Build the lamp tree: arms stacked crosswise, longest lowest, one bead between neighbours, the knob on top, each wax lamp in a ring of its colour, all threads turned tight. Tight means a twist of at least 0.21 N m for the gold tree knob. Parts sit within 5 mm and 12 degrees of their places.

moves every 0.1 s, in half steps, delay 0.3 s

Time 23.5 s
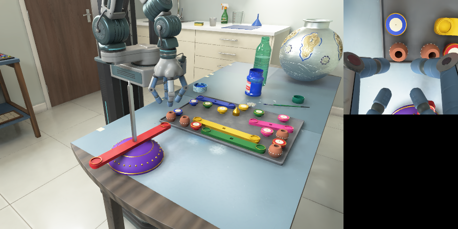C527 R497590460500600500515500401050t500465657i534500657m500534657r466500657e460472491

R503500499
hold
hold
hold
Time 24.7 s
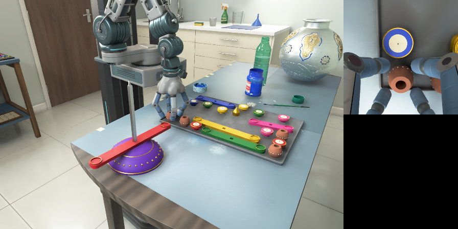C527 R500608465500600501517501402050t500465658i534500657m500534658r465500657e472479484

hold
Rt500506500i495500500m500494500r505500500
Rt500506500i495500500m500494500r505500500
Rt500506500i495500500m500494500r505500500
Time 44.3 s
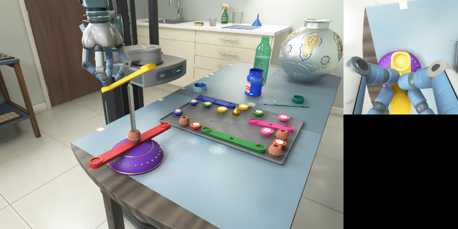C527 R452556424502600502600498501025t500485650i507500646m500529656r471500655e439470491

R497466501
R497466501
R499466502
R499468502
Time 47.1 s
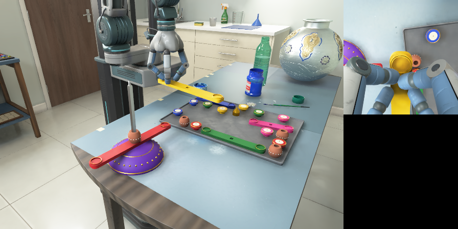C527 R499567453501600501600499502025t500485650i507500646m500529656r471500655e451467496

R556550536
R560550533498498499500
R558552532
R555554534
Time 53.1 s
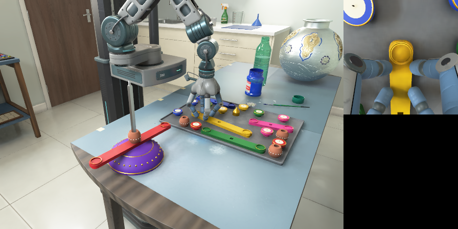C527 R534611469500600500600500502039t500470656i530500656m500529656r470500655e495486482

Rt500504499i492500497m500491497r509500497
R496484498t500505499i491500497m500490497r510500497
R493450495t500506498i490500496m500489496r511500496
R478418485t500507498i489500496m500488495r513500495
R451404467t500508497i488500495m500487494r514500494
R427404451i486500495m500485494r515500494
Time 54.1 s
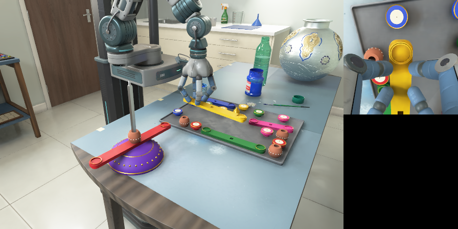C527 R522588461501600500600499502038t500471656i529500656m500528656r471500656e478475485

R406424435i481500491m500479490r521500491
R404426434t500513494i479500490r522500489
R404428434t500514494i478500490m500477489r523500489
R402428434i477500489m500476488r524500488e461504512
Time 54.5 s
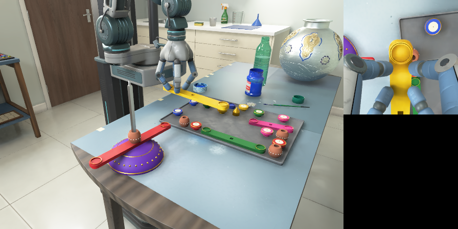C527 R505573450500600500600500503038t500471656i529500656m500528656r471500656e459469489

R402430434t500515493i476500488m500475487r525500487
R400432433500498500500t500516493i475500488m500474487r526500487
R403434432t500517492i474500487m500473486r527500486
R409448437t500518492i473500486m500472485r528500485
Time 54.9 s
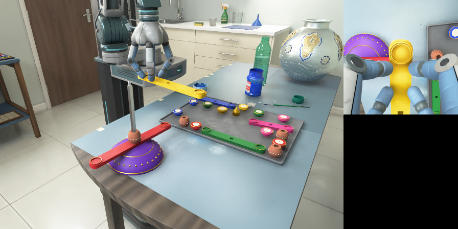C527 R482556434500600500600500503038t500471656i529500656m500528656r471500656e448468493

R425468450
R453486468
R480496485
hold
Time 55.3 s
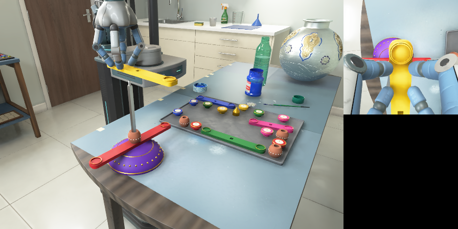C527 R464544422501600501600499504038t500471656i529500656m500528656r471500656e444469491

hold
hold
hold
hold
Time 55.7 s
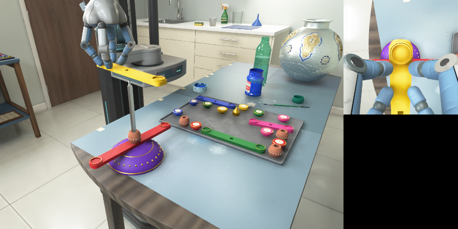C527 R457543418501600501600499504038t500471656i529500656m500528656r471500656e443469488

R502514501497500497500
R502530501494500493500
R501532503496500494500
R499528502
R500524500
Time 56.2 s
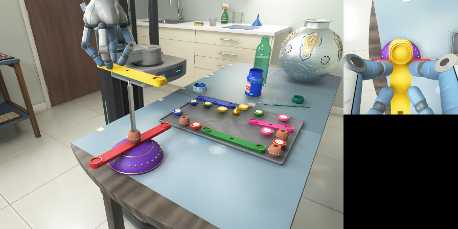C527 R458544418501600500600499504038t500471656i529500656m500528656r471500656e443469488

R500522500
R500512500
R500504500
R500500500
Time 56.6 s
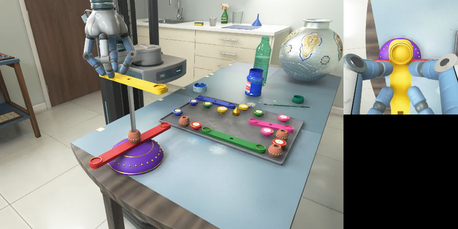C527 R458550418504600498600496504038t500471656i529500656m500528656r471500656e442470489

hold
hold
R500534500
R500572500
R500598500e499518471
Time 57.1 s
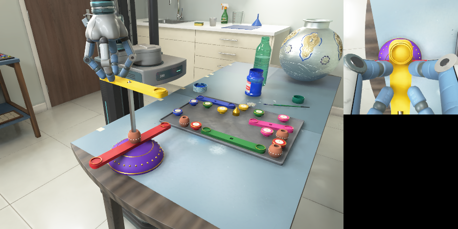C527 R458552418504600498600496504038t500471656i529500656m500528656r471500656e442470488

R500606500e501524466
R500604500
R502598501498500499500
R502572501
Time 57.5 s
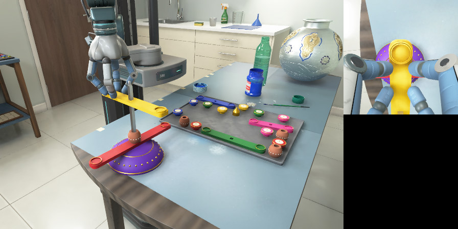C527 R458568418504600498600497504038t500471656i529500656m500528656r471500656e442472484

R502548501
R500522500
hold
hold
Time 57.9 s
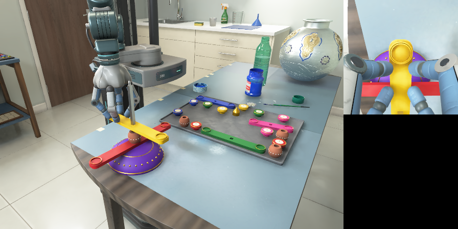C527 R458586418504600498600496504038t500471656i529500656m500528656r471500656e443477476

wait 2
R500500500t500515493i475500488m500475487r526500487
Rt500505497i489500494m500488494r512500494
Rt500494501i505500500m500505500r496500500
Rt500489501i511500501m500511501r490500501
Rt500488503i512500503m500513502r488500502
Rt500493501i508500502m500509501r491500501
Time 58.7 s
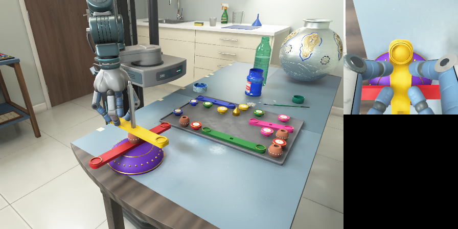C527 R458588418504600497600496504038t500471656i529500656m500528656r471500656e444478475

Rr497500501
Rt500501500m500501500
Rt500501500
Rm500499500
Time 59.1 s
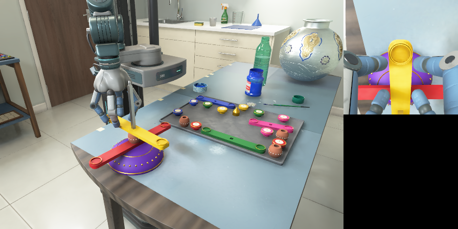C527 R458588418504600497600496504060t500460658i539500658m500539657r461500657e444478475

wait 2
R503468503
R507440514t500501500i499500500r502500500
R527442550502496501500t500504499i494500498m500495499r507500498
R551468586501494503500t500503500i497500500m500497500r503500500
R574492599501494503500t500504499i494500499m500495499r506500499
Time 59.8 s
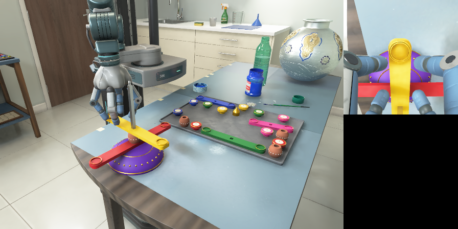C527 R458583418504600497600496504060t500461658i540500658m500539657r461500658e443477476

R587508594503492503500t500502501i499500501m500498501r500500501
R597520579504492502500t500503499i495500499m500495499r505500499
R606526567504492502500t500499500i501500500m500501500r499500500
R610532558504494502500t500499500i501500500m500501500r499500500
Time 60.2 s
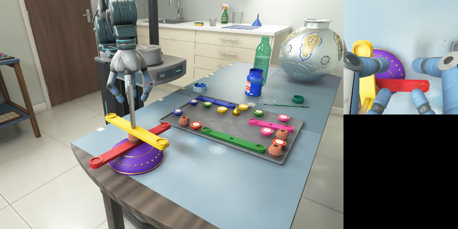C527 R470578436503600497600498508052t500465657i535500657m500535657r466500657e445470490

R615536547502494501500t500499501i502500501
R614546534502494501500
R607552524502494501500e585534468
R578556515502494501500e570540472
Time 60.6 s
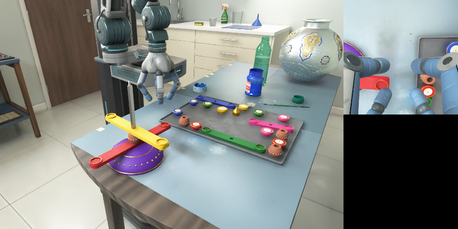C527 R492584450501600499599499513051t500465657i534500657m500535657r466500657e454469490

R542552509
R517532501
hold
hold
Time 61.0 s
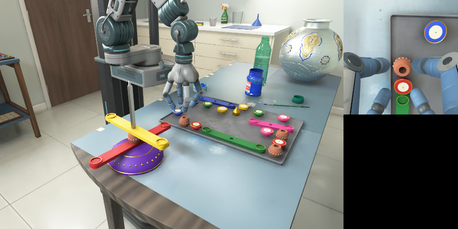C527 R512595454499600500599501517051t500465658i535500658m500535657r466500657e471476483

hold
R500500500
R500516500
R498542499
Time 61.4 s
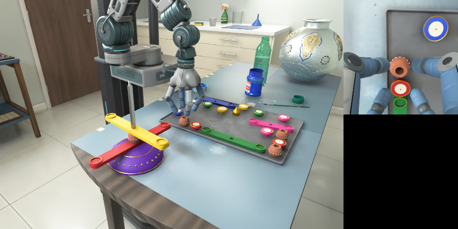C527 R513597454500600500599500517051t500465658i535500658m500535657r466500657e474478481

R497556497
R499550497
R500532500
hold
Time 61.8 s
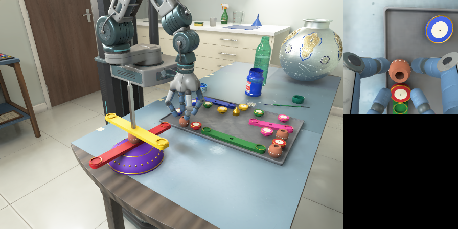C527 R513601454500600500599500517051t500465658i535500658m500535657r466500657e477479480

hold
hold
Rt500506500i495500500m500496501r504500501
hold
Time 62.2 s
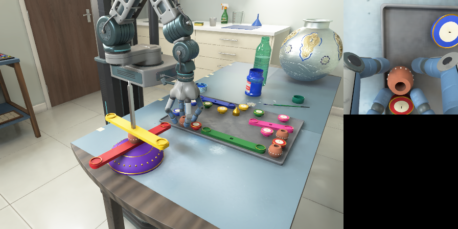C527 R513609454500600500599500517051t500465658i535500658m500535657r466500657e481483477

Rt500506500i495500500m500496500r505500500
Rt500506500i495500500m500495500r506500500
Rt500506500i495500500m500494500r506500500
Rt500506500i495500500r506500500
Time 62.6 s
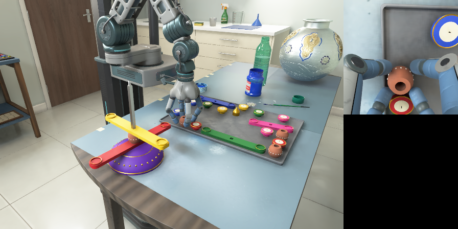C527 R512609454500600500599500517043t500470658i531500658m500532658r469500658e480483477

Rt500500499i494500500m500500499r500500499
R500502500t500504498i495500498m500495498r506500498
Rt500507497i491500496m500489496r511500496
Rr512500496
hold
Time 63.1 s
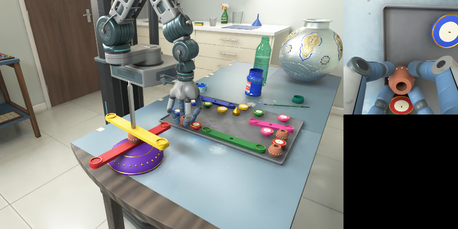C527 R512609454500600500599500517036t500474659i527500658m500529658r472500659e480483477

hold
R499468497
R494432493
R479406478500506500500
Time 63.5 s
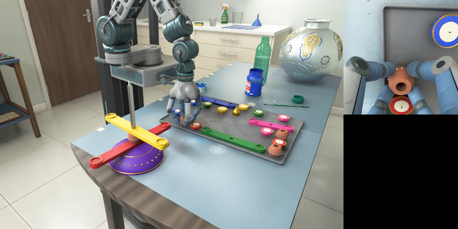C527 R512609454500600500599500517034t500475658i526500658m500528658r473500658e480483477

R463398459500510500500t500508497i490500496m500489496r512500495
R452398443500514500500t500509496i489500495m500487495r513500494
R446402437500516500500i488500494r514500494
R442406431500518500500
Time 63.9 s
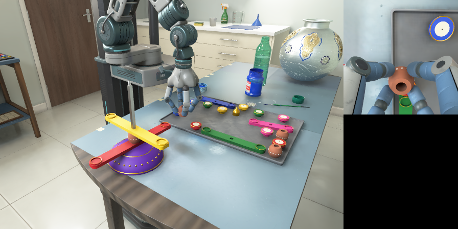C527 R510594451500600500599500514034t500475658i526500658m500528658r473500658e473477480

R439410427502518501500i488500495m499487494
R437412427501518503500
R438414425499518502500
R438414425499518502500e477506488
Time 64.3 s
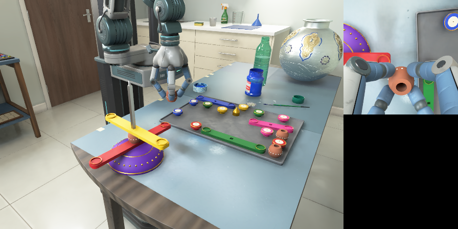C527 R498573437501600500600499503034t500475657i526500657m500528658r473500658e459471485

R436416424500518500500
R435418426500520500500
R438424425499520502500
R447446435501516503500
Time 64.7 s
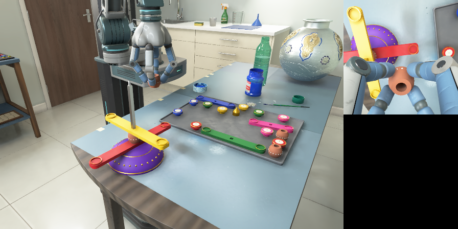C527 R485555422500600500599500490033t500475657i526500657m500528657r473500658e453470484

R458470450500512500500
R477488471
hold
R503500499499500502500
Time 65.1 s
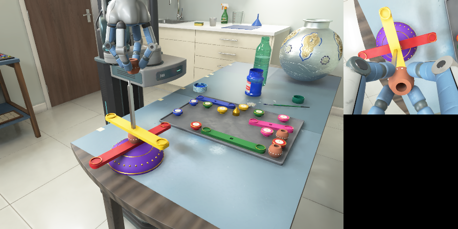C527 R473541408500600501597500477033t500475657i526500657m500528657r473500658e451472477

hold
R500500500
hold
R500512500
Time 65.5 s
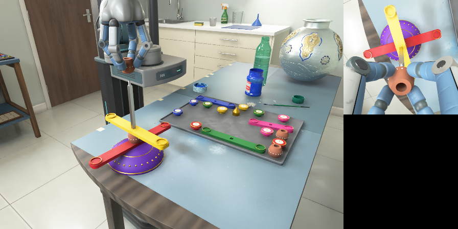C527 R471540405500600500597500476033t500475657i526500657m500528657r473500658e451473475

R502534501t500508497m499487495
R501546503
R501546503
R499548502494500498500i489500495m499487495
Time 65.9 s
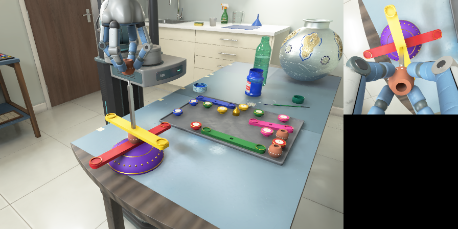C527 R471542405500600500597500476033t500475657i526500657m500528657r473500658e451473475

R499558502490500494500m499487495
R496558505481500488500m499487495
R495548507473500482500m499487495
R494540508467500480500m499487495
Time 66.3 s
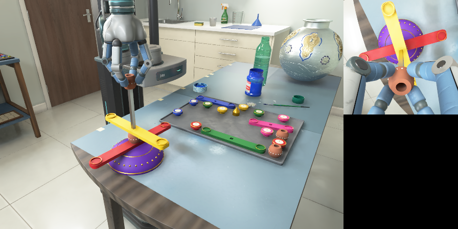C527 R471551406500600499597499476034t500475657i526500657m500528657r473500658e451474475

R494540508465500479500m498486494
R495542507465500479500m498486494
R497542507465500479500i490501497m498485494
R497552507471500482500t500506498i491501497m498485494r515501493
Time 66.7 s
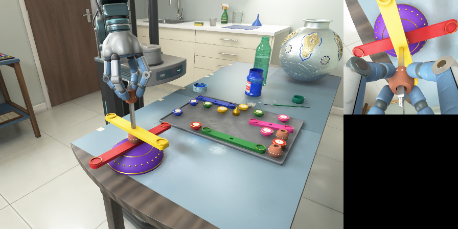C527 R471563406513597478596483477034t500476657i525500656m500529658r473500658e445472483

R498566504479500487500i491501497m498484493r515501493e488522493
R499568502490500494500i491501497m498485494r514501494e497524475
R500554500i491501497m498485494r514501494
R500534500i491501497m498485494r514501494
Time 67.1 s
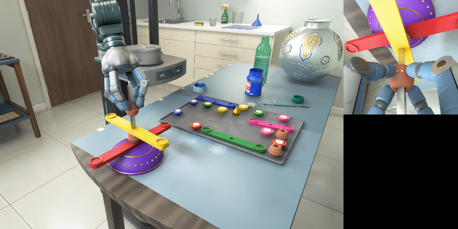C527 R470573407525587458592466483033t500476657i525500656m500528658r474500657e440471489

Rt500505499i493501498m498487495r512501495
Rt500504499i495501499m498489496r510501496
R500502500i495501499m498489496r511501496
Rt500505498i493501498m498488495r512501495
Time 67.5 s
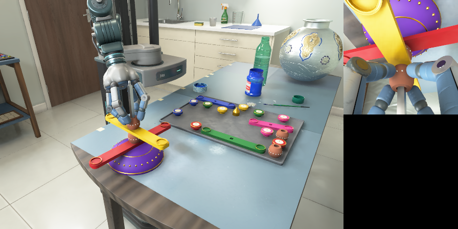C527 R470583407526586456592464484033t500476657i525500656m500528658r474500657e440475484

Rt500504498i494501498m499490496r509501496
Rt500501500i498500500m500497499r503500499
Rt500499500i501500500m500501500r499500500
Rt500497500i504500500m500503500r497500500
Rt500495500i505500500m500505500r495500500
Rt500489500i510500500m500508499r491500499
